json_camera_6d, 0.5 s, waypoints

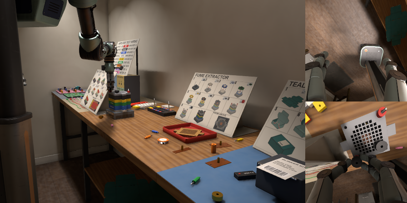R -257 -86 1437, 0 98 18, 27 17 -95, 19, tips 0 -19 146, 12 17 146, -12 18 147. L -758 -100 1281, 0 98 18, 99 2 -13, 126, tips 0 75 145, 12 -74 147, -12 -74 147. Base. Camera 350, 0 -98 -18
{"right": {"position": [-0.257, -0.086, 1.437], "rotation": [0.964, -0.050, 0.261, 0.266, 0.173, -0.948], "gripper": 0.019, "thumb": [0.000, -0.019, 0.146], "index": [0.012, 0.017, 0.146], "middle": [-0.012, 0.018, 0.147]}, "left": {"position": [-0.758, -0.100, 1.281], "rotation": [0.135, -0.176, 0.975, 0.991, 0.020, -0.134], "gripper": 0.126, "thumb": [0.000, 0.075, 0.145], "index": [0.012, -0.074, 0.147], "middle": [-0.012, -0.074, 0.147]}, "base": [0.000, 0.000, 0.000]}

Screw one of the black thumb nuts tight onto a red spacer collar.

{"right": {"position": [-0.258, -0.086, 1.436], "rotation": [0.219, -0.180, 0.959, 0.976, 0.037, -0.215], "gripper": 0.027, "thumb": [0.000, -0.023, 0.146], "index": [0.012, 0.022, 0.146], "middle": [-0.012, 0.022, 0.147]}, "left": {"position": [-0.758, -0.100, 1.281], "rotation": [0.135, -0.176, 0.975, 0.991, 0.021, -0.134], "gripper": 0.126, "thumb": [0.000, 0.075, 0.145], "index": [0.012, -0.074, 0.147], "middle": [-0.012, -0.074, 0.147]}, "base": [0.000, 0.000, 0.000]}
